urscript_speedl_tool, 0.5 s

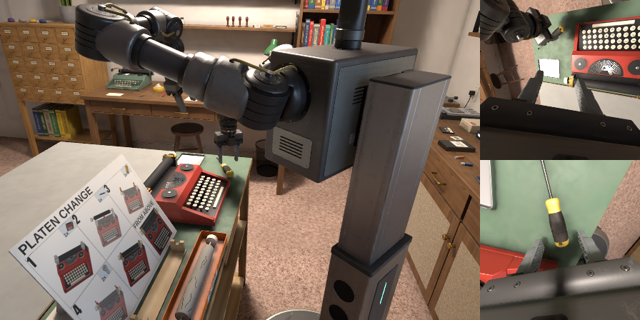R -37 600 1244, 0 100 -1, 93 0 36, 60. L -172 319 1097, 19 90 39, -38 43 -82, 56. Base. Camera 1472, 1 44 90, 100 -2 0

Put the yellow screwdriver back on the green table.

speedl(in_tool([-0.033, 0.054, -0.184, 0.00, 0.00, 0.00]), a=5) # right
rq_move(117) # right
speedl(in_tool([0.000, 0.000, 0.000, 0.00, 0.00, 0.00]), a=5) # left
rq_move(126) # left
set_base([0.000, 0.000, 0.000])
